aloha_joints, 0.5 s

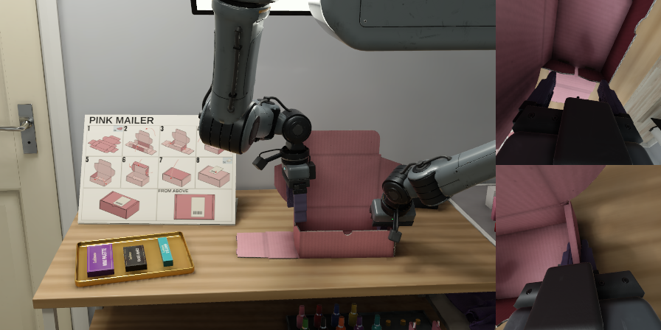R joints 10 17 -59 72 17 -45 49, 448 -110 22, 55 -2 -84, -3 -100 0, 14. L joints 17 7 -22 70 -64 -73 -4, 441 113 98, 0 -6 -100, -100 -6 0, 82. Torso joints 740. Base. Camera -871 299 655, 95 -5 -32, -5 -100 0
[0.289, 0.127, -0.376, 1.229, -1.123, -1.269, -0.065, 0.87, 0.170, 0.303, -1.034, 1.251, 0.304, -0.780, 0.860, 0.15, 0.740, 0.000, 0.000, 0.000]

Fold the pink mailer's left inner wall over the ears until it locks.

[0.175, 0.120, -0.239, 1.353, -0.975, -1.354, 0.216, 0.97, 0.186, 0.305, -1.081, 1.218, 0.339, -0.737, 0.883, 0.12, 0.740, 0.000, 0.000, 0.000]
